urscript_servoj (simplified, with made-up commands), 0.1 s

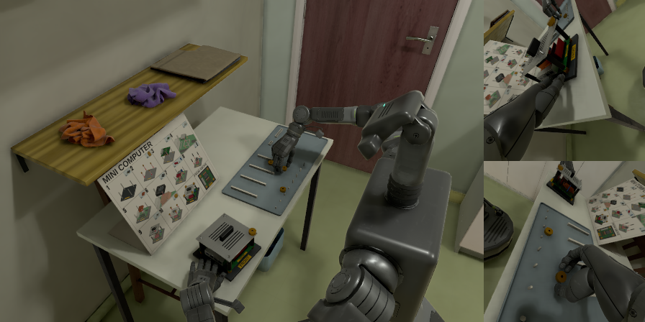R joints 63 73 -73 78 121 -64 -79, 447 -425 20, 0 0 -100, 34 94 0, 30, tips 15 24 125, 24 69 125, 6 69 126, -10 40 66, -21 39 59. L joints 39 60 -54 113 71 -44 -31, 426 193 -10, 20 0 -98, -35 93 -7, 30, tips 55 -104 74, 27 -144 96, 5 -153 102, -18 -145 97, -40 -123 85. Torso joints 250. Base. Camera 43 653 990, 37 -67 -64, -87 -49 0
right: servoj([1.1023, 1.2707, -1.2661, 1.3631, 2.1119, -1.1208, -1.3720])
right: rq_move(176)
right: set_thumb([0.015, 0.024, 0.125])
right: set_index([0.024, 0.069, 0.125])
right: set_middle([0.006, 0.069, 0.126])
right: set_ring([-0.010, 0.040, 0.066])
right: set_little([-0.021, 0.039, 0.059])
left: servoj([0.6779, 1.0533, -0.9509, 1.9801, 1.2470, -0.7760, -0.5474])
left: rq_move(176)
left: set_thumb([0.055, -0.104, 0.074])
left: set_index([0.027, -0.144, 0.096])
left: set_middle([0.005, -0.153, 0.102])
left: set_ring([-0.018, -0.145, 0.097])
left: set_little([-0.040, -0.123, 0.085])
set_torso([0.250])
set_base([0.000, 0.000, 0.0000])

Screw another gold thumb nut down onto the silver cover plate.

right: servoj([1.1034, 1.2692, -1.2658, 1.3611, 2.1106, -1.1221, -1.3717])
right: rq_move(179)
right: set_thumb([0.015, 0.027, 0.125])
right: set_index([0.024, 0.068, 0.125])
right: set_middle([0.006, 0.068, 0.126])
right: set_little([-0.021, 0.040, 0.059])
left: servoj([0.6980, 1.0288, -0.9752, 1.9675, 1.1968, -0.8518, -0.5134])
left: rq_move(215)
left: set_index([0.028, -0.138, 0.102])
left: set_middle([0.009, -0.137, 0.117])
left: set_little([-0.040, -0.122, 0.085])
set_base([0.000, 0.000, -0.0001])
